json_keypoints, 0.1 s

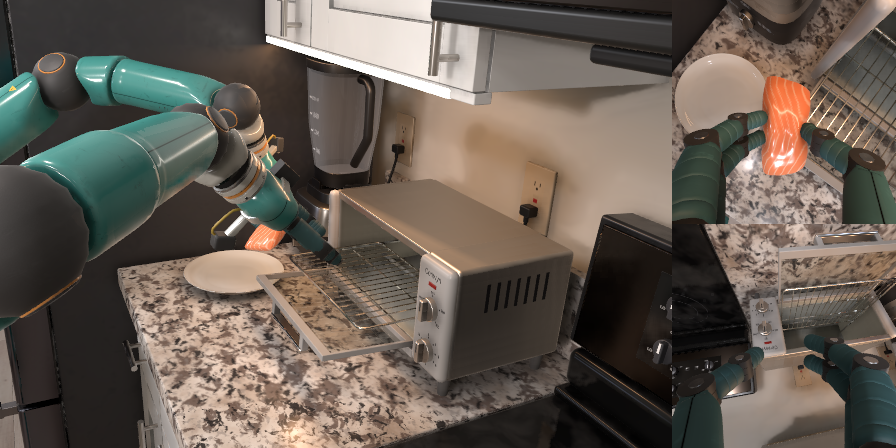R 589 -148 259, 71 14 -69, -7 99 13, 40, tips 0 -29 145, 12 28 146, -12 28 146. L 644 170 169, 33 19 -92, 55 -83 3, 32, tips 0 24 145, 12 -24 146, -12 -25 147. Camera 261 -841 587, 42 83 -36, 90 -44 4
{"right": {"points": [503.4, -165.7, 340.9, 591.2, -178.0, 254.6, 586.8, -118.7, 262.5], "thumb": [0.0, -29.2, 145.3], "index": [11.5, 28.0, 146.5], "middle": [-11.5, 27.9, 146.3]}, "left": {"points": [604.0, 146.8, 279.9, 658.0, 148.0, 169.6, 629.1, 191.4, 168.3], "thumb": [0.0, 24.5, 145.2], "index": [11.5, -24.2, 146.4], "middle": [-11.5, -25.2, 146.9]}}

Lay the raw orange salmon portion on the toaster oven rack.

{"right": {"points": [503.4, -166.0, 340.9, 591.1, -178.3, 254.6, 586.7, -118.8, 262.6], "thumb": [0.0, -29.4, 145.2], "index": [11.5, 26.9, 146.5], "middle": [-11.5, 27.3, 146.3]}, "left": {"points": [607.4, 116.1, 279.7, 660.4, 117.1, 170.5, 645.1, 150.7, 169.6], "thumb": [0.0, 16.9, 143.2], "index": [11.5, -19.1, 145.3], "middle": [-11.5, -19.0, 145.6]}}
